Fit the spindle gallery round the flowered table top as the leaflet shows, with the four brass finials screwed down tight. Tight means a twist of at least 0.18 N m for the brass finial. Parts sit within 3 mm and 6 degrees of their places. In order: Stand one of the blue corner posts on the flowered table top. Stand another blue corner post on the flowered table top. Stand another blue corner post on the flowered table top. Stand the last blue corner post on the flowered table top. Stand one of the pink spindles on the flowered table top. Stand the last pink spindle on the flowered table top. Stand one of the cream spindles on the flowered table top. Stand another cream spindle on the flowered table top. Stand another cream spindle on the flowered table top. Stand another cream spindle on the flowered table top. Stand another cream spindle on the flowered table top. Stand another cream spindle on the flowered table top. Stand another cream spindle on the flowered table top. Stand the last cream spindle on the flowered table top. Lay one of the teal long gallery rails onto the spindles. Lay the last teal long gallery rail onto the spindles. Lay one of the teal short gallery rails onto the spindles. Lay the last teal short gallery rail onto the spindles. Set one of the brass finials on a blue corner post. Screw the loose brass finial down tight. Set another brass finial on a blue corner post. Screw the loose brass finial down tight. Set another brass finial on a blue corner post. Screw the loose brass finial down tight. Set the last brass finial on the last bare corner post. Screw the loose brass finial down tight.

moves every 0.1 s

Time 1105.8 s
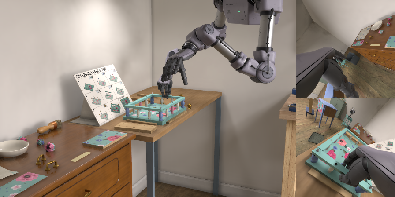C513 R527631817501600497457498410026t515525624i522566626m505566625r488541558l473536555e604542846 L526573633496593465577526559096t515512623i526395624m505394625r484394622l460398603e621570659

Rt500499500i500502499r500499506
R500499500t500500501i500501500m500502500r500500505l500501503
R500495501500503500500t500498500i500502500m500503500
R500490501500508500500m500503500
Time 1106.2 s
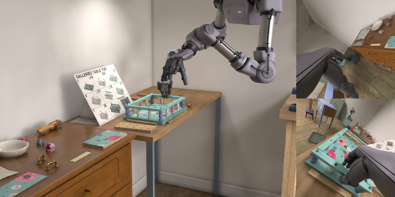C513 R527631817501600497456498410032t515523625i523570625m505570625r489540565l473537559e604542846 L526573633496593465577526559096t515512623i526395624m505394625r484394622l460398603e621570659

R501484501500513500500t500499500i500502500r500500501
R501480501500517500500
R502480503500519500500
R502484506500519500500
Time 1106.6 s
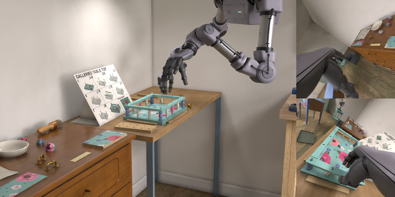C513 R527624818501600498440499420035t515522624i523571625m505571625r489540566l473538559e608532853 L526573633496593465577526559096t515512623i526395624m505394625r484394622l460398603e621570659

R504490510500519500500
R506495514500520500500
R508501518500520500500
R509504521500520500500
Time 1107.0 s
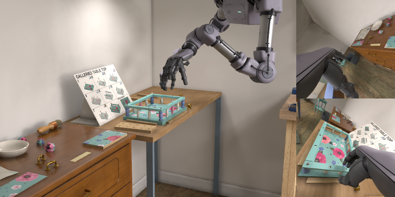C513 R529621824501600497418499442034t515522625i523571625m505571625r489540566l473538559e612526857 L526573633496594465577526559096t515512623i526395624m505394625r484394622l460398603e621570659

R509506522500520500500
R509506523501520500500
R509506523501521500500
R509506523500521500500
